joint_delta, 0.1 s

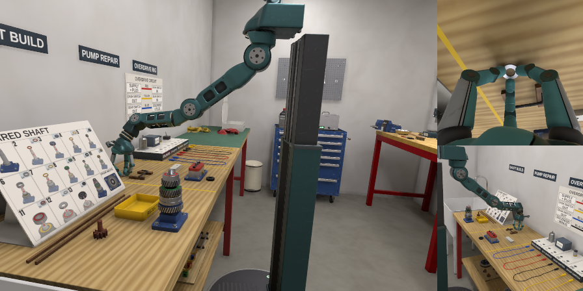R joints 10 45 37 34 -56 122, 651 -45 16, 0 0 -100, -81 -58 -1, 20, tips 0 -18 151, 17 10 151, -15 9 152. Torso joints 748. Base. Camera 209 1095 381, 1 -98 -19, -100 -2 4

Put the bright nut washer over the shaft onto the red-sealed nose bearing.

R499501497500502501484t500503499i492496497m508495497 B500500500
